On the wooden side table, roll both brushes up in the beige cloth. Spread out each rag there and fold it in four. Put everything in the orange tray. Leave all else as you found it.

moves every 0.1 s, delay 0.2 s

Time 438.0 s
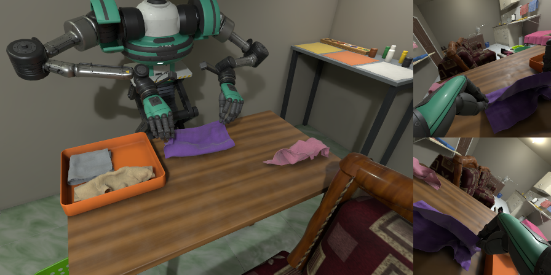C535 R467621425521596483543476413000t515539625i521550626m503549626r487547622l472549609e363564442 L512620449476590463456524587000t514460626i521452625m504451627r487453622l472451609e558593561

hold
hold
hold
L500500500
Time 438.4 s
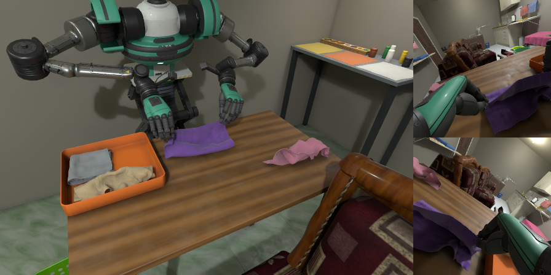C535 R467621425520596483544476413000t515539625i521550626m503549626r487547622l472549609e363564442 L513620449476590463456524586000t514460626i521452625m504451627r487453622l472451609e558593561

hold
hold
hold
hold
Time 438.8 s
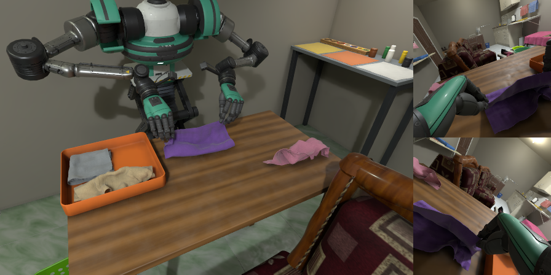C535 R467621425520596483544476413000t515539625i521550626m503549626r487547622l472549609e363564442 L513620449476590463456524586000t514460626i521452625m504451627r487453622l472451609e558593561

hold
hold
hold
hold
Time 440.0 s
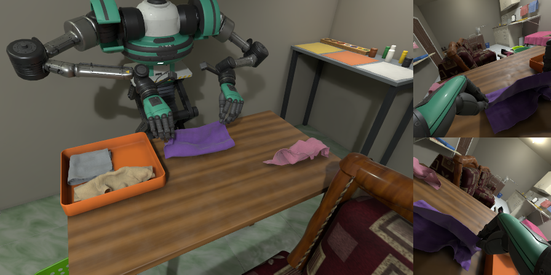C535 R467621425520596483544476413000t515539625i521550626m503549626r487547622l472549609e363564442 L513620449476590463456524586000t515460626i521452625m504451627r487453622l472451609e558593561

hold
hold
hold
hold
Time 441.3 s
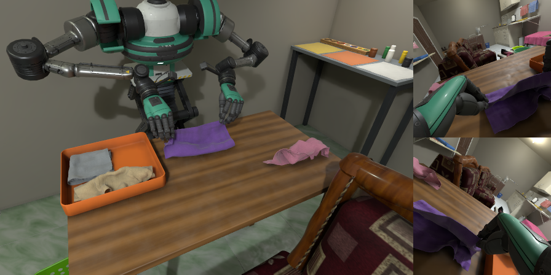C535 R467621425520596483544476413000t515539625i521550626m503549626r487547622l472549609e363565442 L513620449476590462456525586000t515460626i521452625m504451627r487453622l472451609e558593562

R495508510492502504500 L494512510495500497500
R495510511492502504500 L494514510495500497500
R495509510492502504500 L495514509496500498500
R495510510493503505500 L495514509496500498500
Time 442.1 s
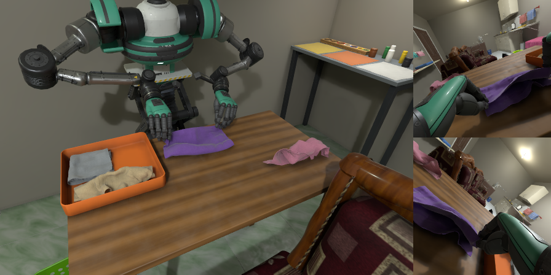C535 R463628432508593463542463417000t515539625i521550626m503549626r487547622l472549609e371572440 L509631455482586453458537583000t515460626i521452625m504451627r487453622l472451609e553597571

R499502502499501501500
hold
hold
hold
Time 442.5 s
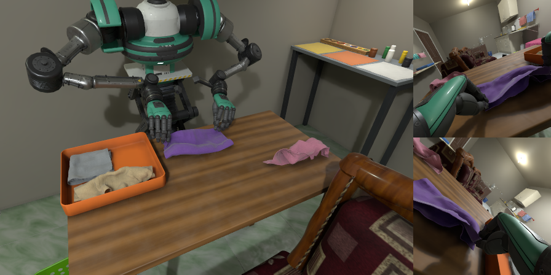C535 R462630433505591459542461418000t515539625i521550626m503549626r487547622l472549609e373574440 L508633456483586452459538583000t515460626i521451625m504451627r487453622l472451609e553597573

L500499500499500500500
hold
hold
hold
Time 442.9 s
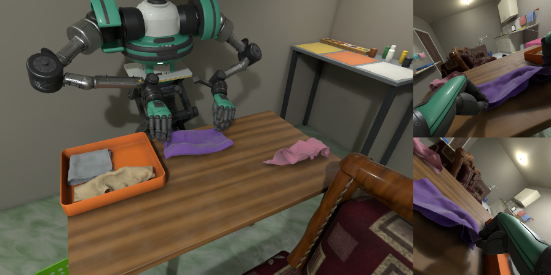C535 R462630433505591459542461418000t515539625i521550626m503549626r487547622l472549609e373574440 L508633456483585451459539582000t515460626i521452625m504451627r487453622l472451609e553597573

R500500500
Rt501514496i499493498m501496498r500501500l500501501 Lt501486495i499505498m500504497l500499500
Rt501505498i500502500m501503499r500506500l499506501 Lt501495498i500498500m500498498r500494500l500495500
Rt501503499i500501500r500505500l500504500 Lt501497498r500496500
R500501500t501497499i500508500m500509499r501508500l500509500 Lt501503499i500491501m501492499r500492500l500491500
R500501501t501502499i500505500m500504500r500502500l501503500 L499499501t502498499i500494501m500497500r500498500l500497500
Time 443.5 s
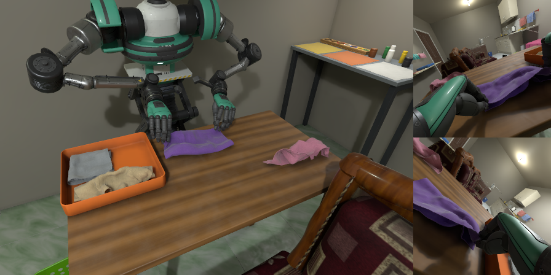C535 R462630433505591459542461418000t514538625i521550626m504551626r487552621l472553609e373574440 L508633456483585451459539582000t513461625i521451625m504449625r487449622l472448609e553597573

Rt501496499i500510498m500507500r500506500l500506500 Lt502502499i500486500m500493500r500494500l500494500
Rt500499499i500504499m500501500r500502500l501502500 L500499501t502500499i500490498m500499500r500498500l500498500
R499500501t500493500i500507500m500506500r500508500l500507500 Lt501506499i500485499m500494500r500493500l500493500
R499499502t500496500i500502501m500503500r500504500l500504500 L500498502t500503500i500498500m500499500r500497500l500497500
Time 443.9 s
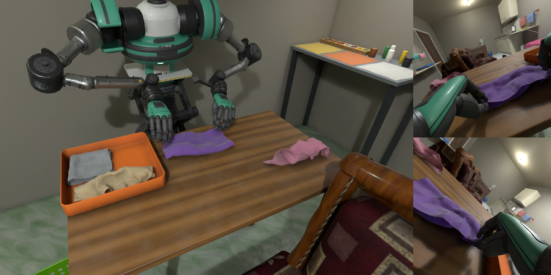C535 R462631433505591459542461418007t515536624i521559624m504558625r487557621l472559609e373574440 L508633457483585451459539582005t515463624i521442625m504443625r487443622l472441609e553597573

R496498505501499499500t500492501i500507501m500508500r500509500l500508500 L499497505501499500500t499507500i500497500m500493500r500493500l501493500
R494497508502499499500t500497500i500502500m500503500r500503500l500503500 L498495509502499500500i500501500m500495500e505494502
R492496510503499499500t500494500i500505500m500506500r500505500l500506500 L499493512504499499500t500507500i500496500m500493500r500493500l500493500
R493495510504499499500m500503500r500503500 L500490511505499499500t500503500i500498500m500497500r500497500l500497500
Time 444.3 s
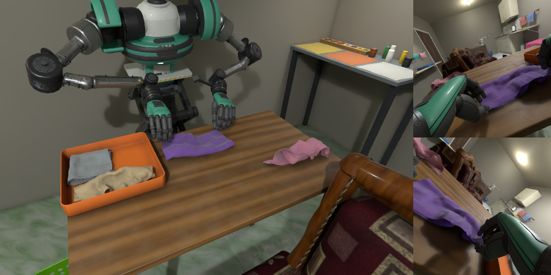C535 R461630435506592460542462418019t515530624i521564625m504564625r487565621l472566609e371574440 L508632459483586452458538582017t515469624i521436625m504437625r487437622l473435609e553596574

R496492506506499500500t500497500 L505487507507499500500t500504500i500497500m500496500r500496500l500496500
R500491501507499501500 L509484503509499501500i500498500
R502489498509499502500 L513480499512499501500t500503500i500497500
R503488497510499502500 L515479497514499501500m500498500r500498500l500498500
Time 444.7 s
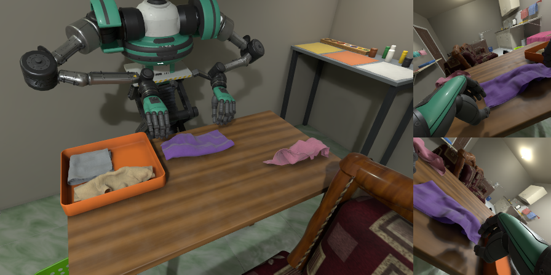C535 R459628438507594467543468416026t515526624i521567625m504567625r487568621l472570609e368572441 L510627462484590460456530585026t515473624i521433625m504432625r487432622l473430609e557592573

R502488497510500502500 L514479497514499502500m500499500
R502490498509500502500 L512482497512500502500l500499500
R501493499 L507488498507500501500
R501497499502500501500
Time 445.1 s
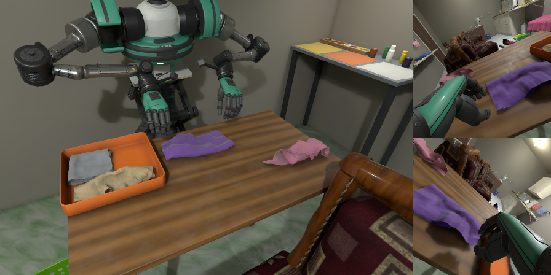C535 R460623438504598480544481413026t515526624i521567625m504567625r487568621l472570609e366568441 L515619461482596476455514588029t515475624i521431625m504431625r487430622l473428609e561588565

hold
L500500500
hold
R501500499501500500500t500503500i500498500m500499500r500498500l500498500
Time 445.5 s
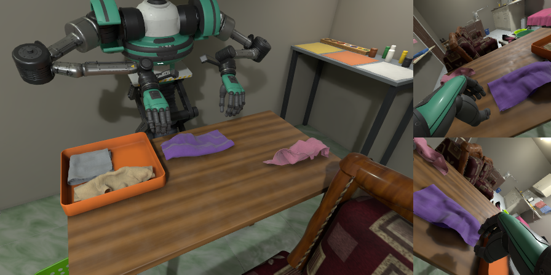C535 R460623437503598482545483412026t515526624i521567625m504567625r487568621l472570609e366567441 L516618461482596479455511588029t515475624i521431625m504431625r487430622l473428609e561588564

R503501496503499499500t501508498i500496499m500498499
R505502493504499499500t500501500i500499500m500499500r500496500l500496500e500495499
R507504491505500499500t500503500i500498500m500499500
R508506490505500500500t499498501m500499500
R507506490505500500500t500499500i500499500m501500500r500498500l501497500
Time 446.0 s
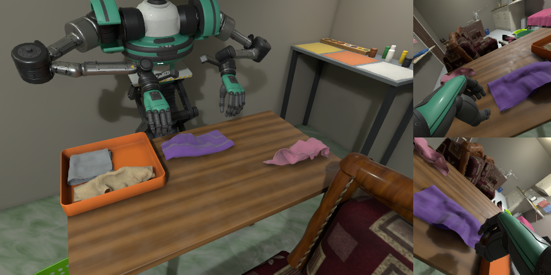C535 R462623436504599486545486412020t515530624i521565625m504566625r487565621l472567609e367566440 L516618461482596479455511588029t515475624i521431625m504431625r487430622l473428609e561588564

R507507492504500500500t500504499i500497499m500498500r500498500
R506509493503500501500t500501500i500498500
R506511494503500501500i500500501m499500500r500499500
R504512495502500501500t500503500i500498500m500499500
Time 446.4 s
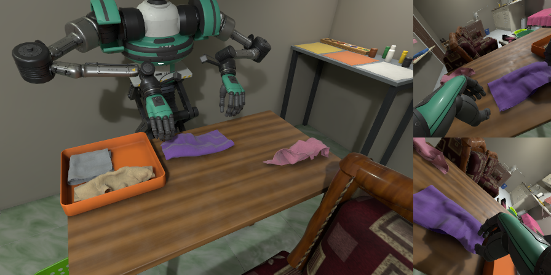C535 R465626432504600493545492411017t515532624i521563625m504565625r487562621l473564609e369566439 L516618461482596478455511588029t515475624i521431625m504431625r487430622l473428609e561588564

R503512497t500499500i500499500m501500500
R501511498t500504499i500497499m500498500
R501509499t500500501i500499500
R500508499500500500500t500501500m499500500r500496500l500496500
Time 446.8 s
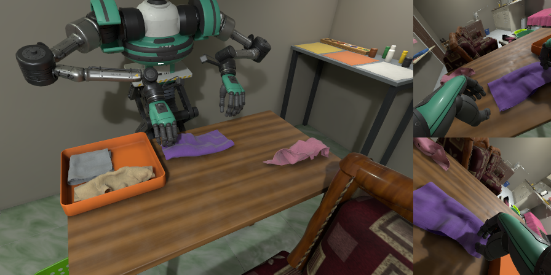C535 R466631430503600495545494411015t515532624i521561625m504564625r487562621l473563609e370568439 L516618461482596478455511588029t515475624i521431625m504431625r487430622l473428609e561588564

R500508500t500505499i500497500m500499500r500495500
R500506500t500499500i500501500m500498500r500501500l500501500
R500504500i500501500r500503500
Rt500497501
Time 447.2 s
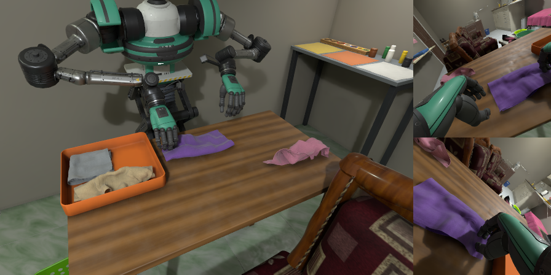C535 R466635430502600495545495411010t515536624i521559625m504563625r487558621l473560609e371570439 L516618461482596478455511588029t515475624i521431625m504431625r487430622l473428609e561588564

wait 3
R500500500
hold
R500501500
R500501500
R500502501
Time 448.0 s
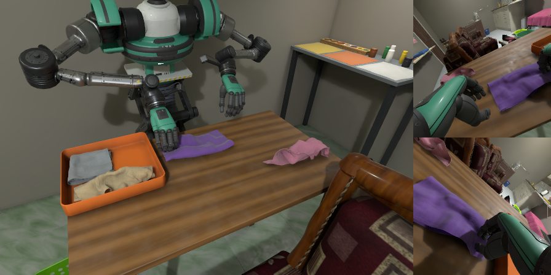C535 R466636430503600495545494411013t515533624i521560625m504561625r487562622l473564609e371570439 L516618461482596478455511588029t515475624i521431625m504431625r487430622l473428609e561588564

hold
R500501500
R500501499t500497500i500503500m500503500r500503500l500503500
R501501498
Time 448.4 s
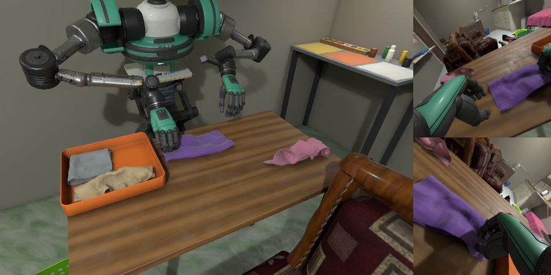C535 R466636430503600495545494411013t515533624i521561625m504561625r487562622l473564609e371570439 L516618461482596478455511588029t515475624i521431625m504431625r487430622l473428609e561588564

R501502497t500494500i500505500m500505500r500505500l500505500
R502501497t500493500i500504500
R501501497t500492500i500506500m500505500r500504500l500504500
R502501497t500492500i500507501m500506501r500504500l500504500
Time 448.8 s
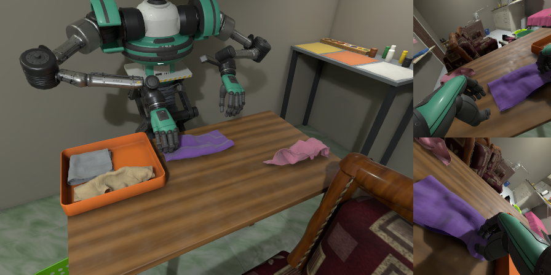C535 R467636429503600495545494411020t515529624i521564625m504564625r487566622l473568609e371570439 L516618461482596478455511588029t515475624i521431625m504431625r487430622l473428609e561588564

R501501496t500490500i500509501m500508501r500505500l500505500
R502500496t500489500i500511501m501508500r500504500l500504500
R501501496t500489500i500511500m501509500r500505500l500505500
R501501497t500490501i500509500m500507500r500504500l500504500
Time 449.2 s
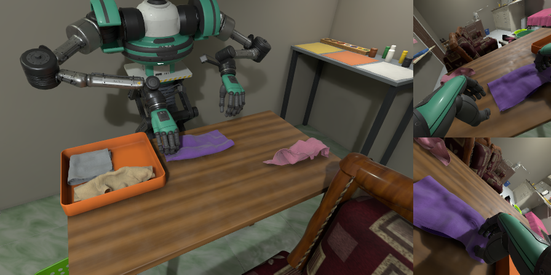C535 R468636428503600495545495411032t515523623i521570625m504571625r487571622l473573610e372570439 L516618461482596478455511588029t515475624i521431625m504431625r487430622l473428609e561588564

R501501497t500489500i500506500r500506500l500506500
R501501497i500502500m500501500
R501501497t500489500i500502500m500503500r500506500l500506500
R501500497i500501500
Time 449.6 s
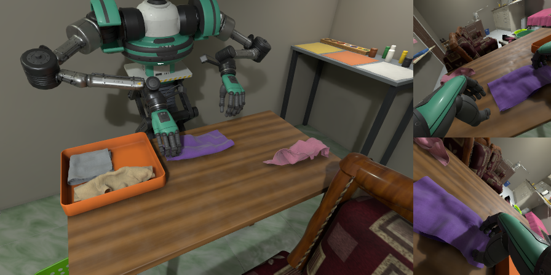C535 R468636427503600495545495411051t515514624i521580625m504579625r487577622l472579610e372570439 L516618461482596478455511588029t515475624i521431625m504431625r487430622l473428609e561588564

R501500497t500490500i500505500m500505500r500505500l500505500
R501501497
R502501497t500491500i500506500m500508500r500505500l501502500
R502501498l500503500
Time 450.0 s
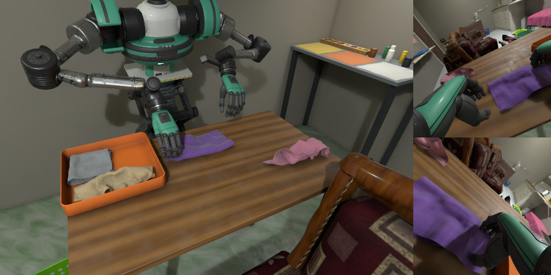C535 R469636425502600495545495411061t515506624i521583625m504582625r487583622l472585610e373570438 L516618461482596478455511588029t515475624i521431625m504431625r487430622l473428609e561588564

R502501498t500493500i500505500m500506500r500506500l500504499
R501500497i500503500l500504499
R501500497t501494499i500505500m500504500r500506500l500505498
R501500497
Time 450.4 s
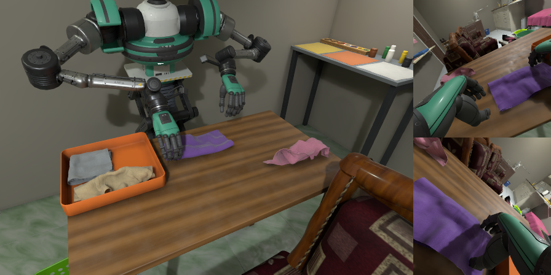C535 R470636424502600496545495411075t515499624i521588625m504589625r487589622l472589609e373570438 L516618461482596478455511588029t515475624i521431625m504431625r487430622l473428609e561588564

R502500497t500495499i500505500m500505500r500505500l500505498
R502501497t500497500
Rt500499501
R501500499t500502501i500501500
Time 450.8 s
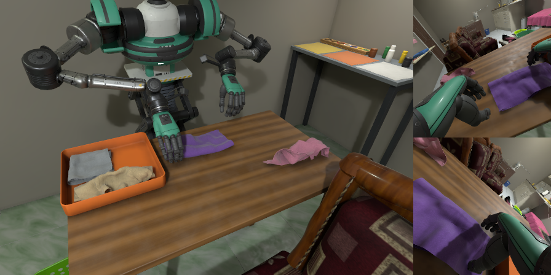C535 R470636423502600495545495411086t515493623i521594625m504594625r487594622l473593608e374570438 L516618461482596478455511588029t515475624i521431625m504431625r487430622l473428609e561588564

Rt500504501
Rt501504501
Rt501505501
R500499500l500499500
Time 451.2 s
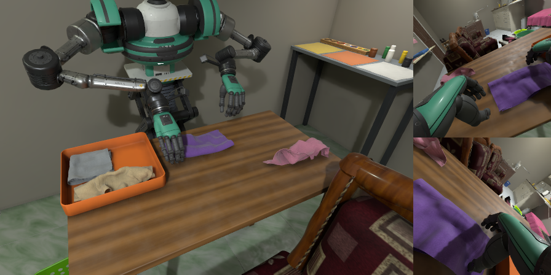C535 R471636422502600495545495411086t515494624i521595625m504595625r487595622l472597606e374570438 L516618461482596478455511588029t515475624i521431625m504431625r487430622l473428609e561588564

R500494500t500505501i500498500m500499500r500495500l500496502
R499488500t500509501i500496500m500497500r500494500l500495502
R499484500t499500500i500499500m500499500r500499500l500500501
R500483500500499500500t500503500i500498500m500498500r500497500l500497501
R501484501500498500500t500499499i500501500m500500501r500503500l500502499
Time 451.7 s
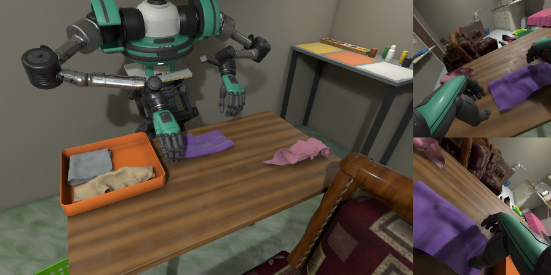C535 R470633422502600495545495411077t515501625i521592625m504593625r487591622l472593608e374570438 L516618461482596479455511588029t515475624i521431625m504431625r487430622l473428609e561588564

R501486501500495500500i500499500m500499500r500501500l500501499
R502488502500492500500t500500499i500499500m500499500
R503488502500488501500t500506501i500495501m500496500r500499500
R504488504501485501500t500503500i500499500m500499500l499503499
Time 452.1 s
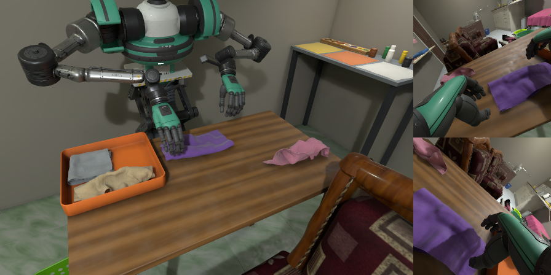C535 R471627423503600495549495413077t515500624i521592625m504593625r487593622l473591609e372567438 L516618461482596478455511588029t515475624i521431625m504431625r487430622l473428609e561588564

R505489504501483500500t500501500l499502499
R505491504501481500500t500504500i500499500m500499500r500499500
R506493504500480500500t500501500i500499500r500498500l500501500e494490501
R506495504500481501500t500504500i500498500
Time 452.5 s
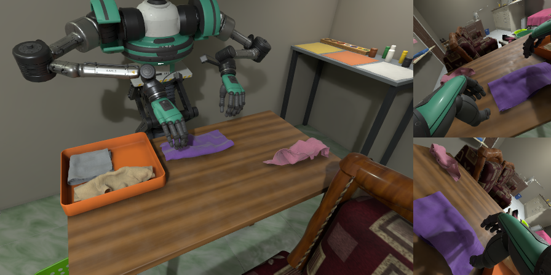C535 R473623424503600497569496428072t515504624i521590626m504591625r487592622l473590609e369564439 L516618461482596478455511588029t515475624i521431625m504431625r487430622l473428609e561588564

R505497504500483501500t500499500m500498500r500498500l500501500
R505498504501484501500t500503500m500499500
R506499504501484500500t500499500i500499500m500498500r500499500
R507500505501483500500m500499500r500499500
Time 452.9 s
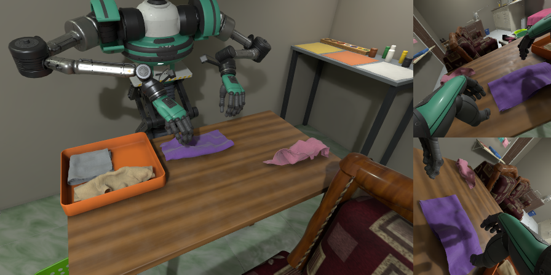C535 R475621426502600498585497448067t515506625i521588626m504589625r487589622l473591609e368561439 L516618461482596478455511588029t515475624i521431625m504431625r487430622l473428609e561588564

R507501505500483500500t500499500i500499500m500498500r500498500l499500500
R507501505500482500500t500504500i500499500m500499500
R508501505500482500500t500501500i500499500m500499500l500499500
R508501505500482501500t500503500i500499500m500499500r500499500
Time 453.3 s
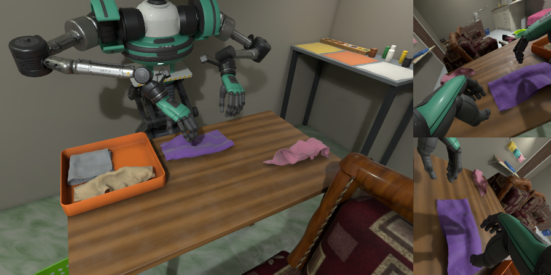C535 R478621428503600499595497470066t515507625i521587626m504587625r487588622l473588609e369560438 L516618461482596478455511588029t515475624i521431625m504431625r487430622l473428609e561588564

R509501506500482501500t500507500i500496500m500497500r500499500
R509501506500482501500t500501500i500499500m500499500r500499500e511497495
R509501505500482500500t500505500i500497500m500498500r500498500l499502499e511499496
R508501505500482500500t500497500i500500499l499503499e512500496
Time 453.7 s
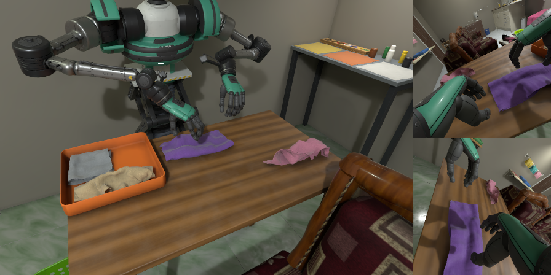C535 R481622430502600500600498494058t515512625i521585626m504585625r487587622l474585610e373560436 L516618461482596479455511588029t515475624i521431625m504431625r487430622l473428609e561588564

R508502505500483500500t500498500i500499500r500498500l499502499
R507502505500484500500l499503499
R508502505500485500500t500500499m500499500r500499500l499502499
R507502504500487501500t500501500i500499500r500499500l499502498
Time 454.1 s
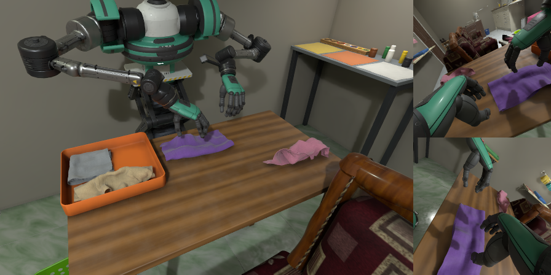C535 R484623432502600500599498516059t515510625i521584625m504584626r487585622l474583611e377560435 L516618461482596479455511588029t515475624i521431625m504431625r487430622l473428609e561588564

R506502504500488501500i500498500m500498500r500498500l499505498
R505501504500490500500l499501499
R505501504500491500500i500499500r500499500l500500499
hold
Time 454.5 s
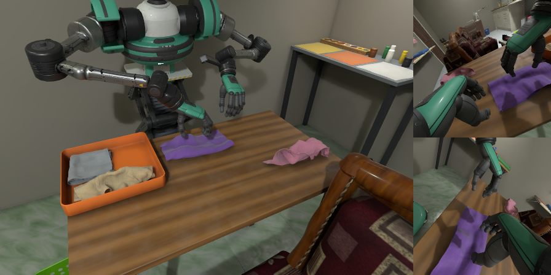C535 R487623434502600501594498535057t515511625i521582626m504583626r487583622l473586609e383563434 L516618461482596478455511588029t515475624i521431625m504431625r487430622l473428609e561588564

hold
hold
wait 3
R499501499
hold
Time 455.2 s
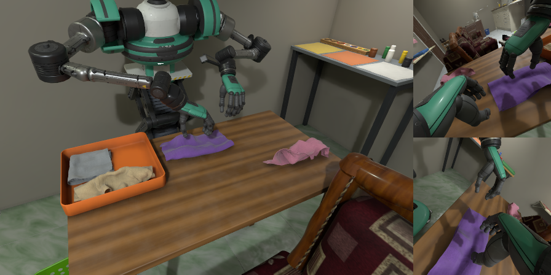C535 R488624434502600501592498539056t515511625i521582625m504582626r487583622l473584609e384563434 L516618461482596478455511588029t515475624i521431625m504431625r487430622l473428609e561588564

hold
hold
R501507501500499500500
R501515502
R501521502500499500500
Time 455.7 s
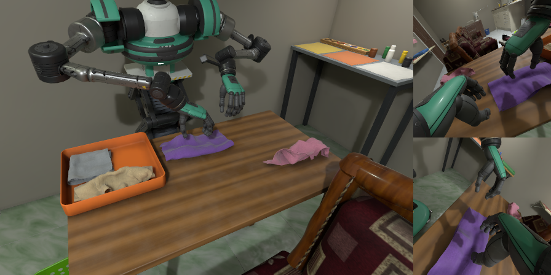C535 R488624434502600501592498539056t515511625i521582625m504582626r487583622l473584609e384564434 L516618461482596478455511588029t515475624i521431625m504431625r487430622l473428609e561588564

R501520501500499500500
R501516501
R500512501e502502500
R500508500
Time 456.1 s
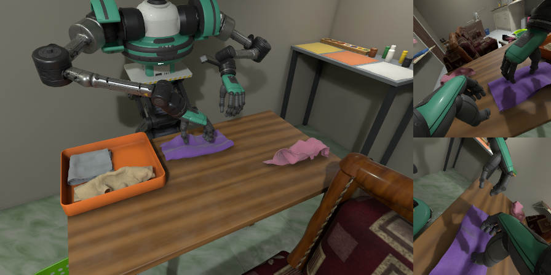C535 R489632435501600501591498540056t515511625i521582625m504582626r487583622l473584609e386567434 L516618461482596479455511588029t515475624i521431625m504431625r487430622l473428609e561588564

R500505500
hold
hold
hold
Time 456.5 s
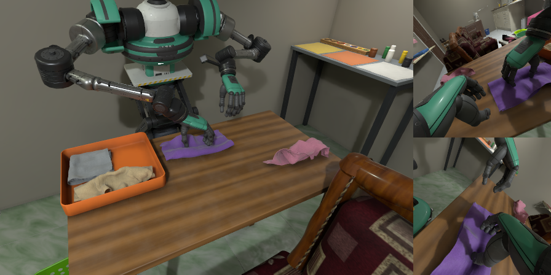C535 R489635435501600501591498540056t515511625i521582625m504582626r487583622l473584609e386568434 L516618461482596478455511588029t515475624i521431625m504431625r487430622l473428609e561588564

R500500500
hold
R500501500
R500502500
R500503500
R500503500
R500503500
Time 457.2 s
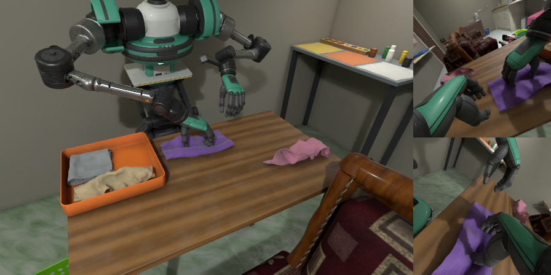C535 R489636435501600501591498540056t515511625i521582625m504582626r487583622l473584609e386568434 L516618461482596478455511588029t515475624i521431625m504431625r487430622l473428609e561588564

R500503500
hold
R499503500t500502500i500498500m500498500r500498500l500498500
Rt500504500r500494500l500494500
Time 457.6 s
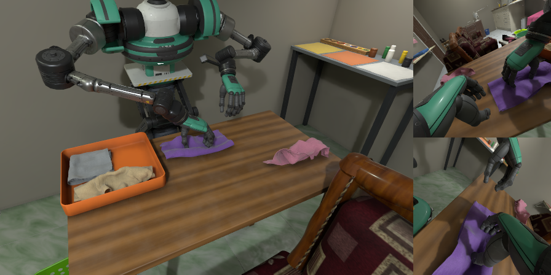C535 R489637435501600501592498540056t515511625i521582625m504582625r487583622l473584609e387568434 L516618461482596478455512588029t515475624i521431625m504431625r487430622l473428609e561588564

Rt500509499i500496499m500497499
Rt500513499i500494500m500497500r500495500l500496500
R500502500i500494500m500496500r500497500l500497500
Rt501511499i500494500m500496500r500496500l500496500
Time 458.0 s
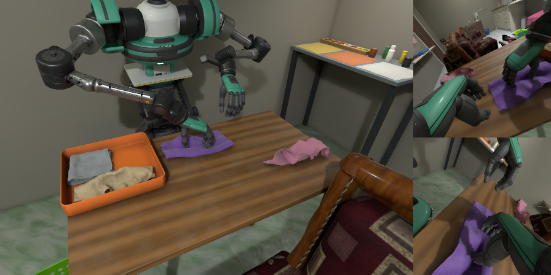C535 R488637435501600501591499540048t515516624i521578625m504580625r487577622l473579609e387568434 L516618461482596478455511588029t515475624i521431625m504431625r487430622l473428609e561588564

Rt501508499i500494499m500495499r500495500l500495500
Rm500495499r500495500l500495500
R499503500t500503500i500496500m500496500r500495500l500496500
Rt499500500l500497500
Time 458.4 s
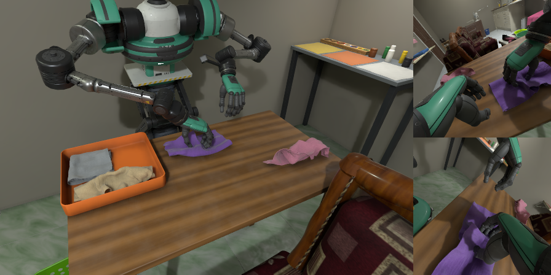C535 R489637435501600501591498540032t516526623i521572625m504574624r487572622l473573609e387569434 L516618461482596478455511588029t515475624i521431625m504431625r487430622l473428609e561588564

Rt499499501m500498501r500497500l500497500
Ri500499500r500498500l500497500
Rt500498501r500498500
Ri500501500r500501500l500501500
R499503500t499499500r500502500l500503500
Rt499497501i500500501m500499500r500504500l500504500
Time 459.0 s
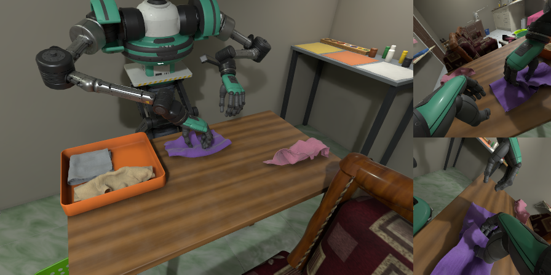C535 R489637435502600501592498540030t516526624i521570625m504572625r488567622l473569609e387569434 L516618461482596478455511588029t515475624i521431625m504431625r487430622l473428609e561588564

Rt499499501i500498501m500497500r500501500l500501500
Rt500501500i500499500m500499500r500497500l500497500
R499503500t500507499i500497499m500497499r500495500l500495500
Rt500511498i500495499m500496499r500495500l500495500
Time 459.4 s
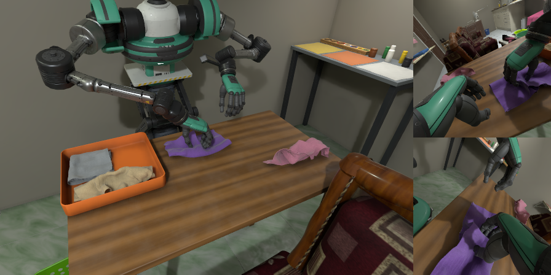C535 R489637435502600501591498540029t516526624i521570626m504570625r487569622l472571609e387568434 L516618461482596478455511588029t515475624i521431625m504431625r487430622l473428609e561588564

Ri500495499
Rt500508498i500496499
Rt500505499i500496500m500497500r500498500l500498500
Rt500503499i500497500
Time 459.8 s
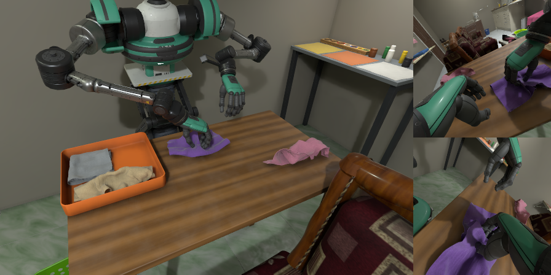C535 R489637435502600501591498540016t516535623i521566625m504567624r488564622l472566609e387569434 L516618461482596478455511588029t515475624i521431625m504431625r487430622l473428609e561588564

Rt500501500i500498500r500498500l500498500
Rt500499501r500498500l500498500
Rt500497501i501500500
Rt500496501i500501500r500498500
Rt500501500i500499500m500498500l500499500
Ri500498500
R499501500t500505499i500497500m500498500
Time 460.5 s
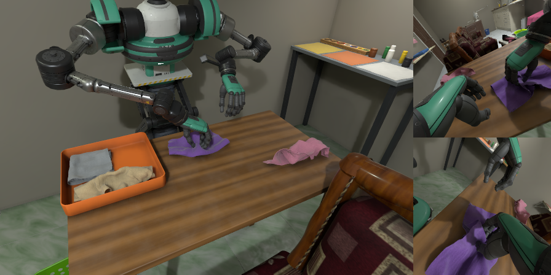C535 R489637435502600501591498540013t516536623i521563624m504564625r488560622l472563609e387569434 L516618461482596478455511588029t515475624i521431625m504431625r487430622l473428609e561588564

Rt501506498i500496499m500498499r500499500l500499500
R499500500
R500499500i500497499m500498500r500499500l500498500
hold
